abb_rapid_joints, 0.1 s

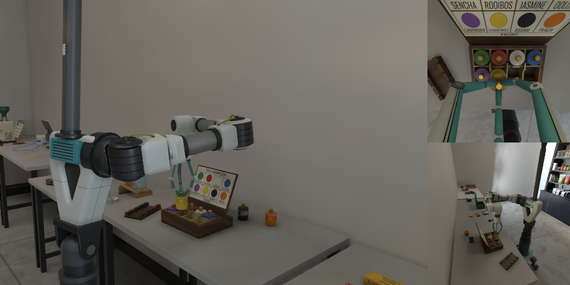R joints 103 28 -95 95 -83 88 18, 505 -16 149, 0 0 -100, -66 -75 0, 11, tips 0 -12 198, 11 7 199, -10 6 199. Torso joints 309. Base. Camera -657 -987 610, 81 56 -16, 57 -82 1
MoveAbsJ [102.6,27.9,-95.0,95.2,-82.9,88.4,17.9], vmax, fine, tool0;
g_MoveTo 11.3;
Set_thumb [0.0,-12.2,198.0];
Set_index [10.5,6.8,198.8];
Set_middle [-10.1,5.6,198.7];
Set_torso [308.8];
Set_base [0.0,0.0,0.0];

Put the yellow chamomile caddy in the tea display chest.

MoveAbsJ [102.3,27.3,-95.4,94.4,-82.8,88.9,17.8], vmax, fine, tool0;
g_MoveTo 0.0;
Set_thumb [0.0,2.3,193.1];
Set_index [-8.4,-5.7,189.9];
Set_middle [9.4,-5.3,190.1];
Set_base [0.0,-0.1,0.0];
